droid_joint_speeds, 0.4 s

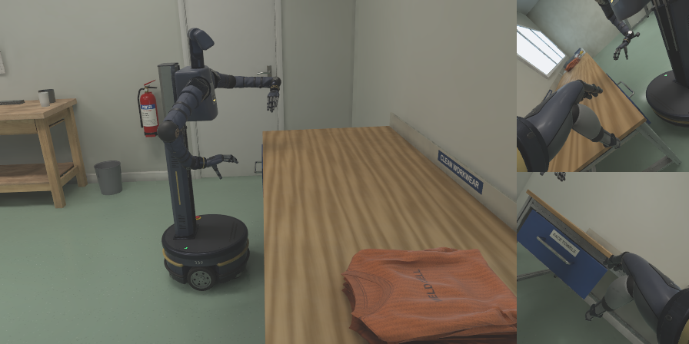R joints -37 66 -57 119 69 59 -48, 198 -204 742, 61 27 -75, 68 30 67, 96, tips 15 -12 123, 21 106 124, 4 106 125, -12 107 121, -28 105 102. L joints 45 74 -47 84 134 -91 -92, 426 369 934, -5 -30 -95, 14 94 -31, 96, tips 15 12 123, 21 -105 124, 4 -106 125, -13 -107 121, -28 -103 103. Torso joints 664. Base. Camera 479 -2319 1490, -5 94 -34, 100 4 -4

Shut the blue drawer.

done
